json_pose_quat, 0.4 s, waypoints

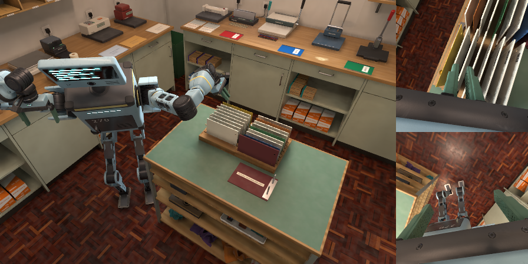R 382 -202 434, 0 0 -100, 0 -100 0, 110. L 104 694 263, 12 57 -81, 83 -51 -24, 13. Base. Camera 1313 334 1166, -72 11 -69, 15 99 0
{"right": {"position": [0.382, -0.202, 0.434], "rotation": [0.001, -1.000, 0.000, 0.000], "gripper": 0.110}, "left": {"position": [0.104, 0.694, 0.263], "rotation": [0.239, -0.847, -0.432, -0.195], "gripper": 0.013}, "base": [0.000, 0.000, 0.000]}

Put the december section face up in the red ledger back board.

{"left": {"position": [0.060, 0.702, 0.237], "rotation": [0.117, -0.880, -0.399, -0.229]}}
